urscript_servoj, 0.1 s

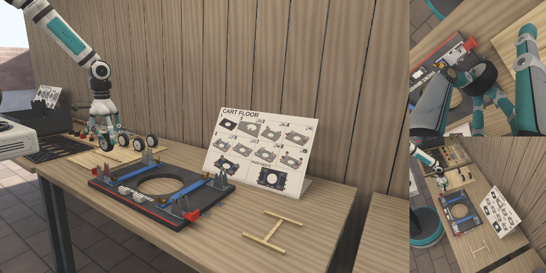R joints 18 4 135 1 41 -19, 403 -106 179, 1 1 -100, 100 0 1, 21, tips 0 -18 145, 95 -31 143, 10 16 145, -10 16 145, -90 -29 145. Torso joints 693. Base. Camera -150 -1007 464, 77 57 -28, 60 -80 1
servoj([0.3094, 0.0680, 2.3586, 0.0170, 0.7099, -0.3256])
rq_move(221)
set_thumb([0.000, -0.018, 0.145])
set_index([0.095, -0.031, 0.143])
set_middle([0.010, 0.016, 0.145])
set_ring([-0.010, 0.016, 0.145])
set_little([-0.090, -0.029, 0.145])
set_torso([0.693])
set_base([0.000, 0.000, 0.0000])

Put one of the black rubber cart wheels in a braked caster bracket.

servoj([0.4240, 0.0301, 2.4354, 0.0033, 0.6768, -0.4299])
rq_move(246)
set_thumb([0.000, 0.011, 0.124])
set_index([0.100, -0.032, 0.139])
set_middle([0.000, -0.010, 0.127])
set_ring([0.000, -0.009, 0.128])
set_base([0.000, 0.000, -0.0002])
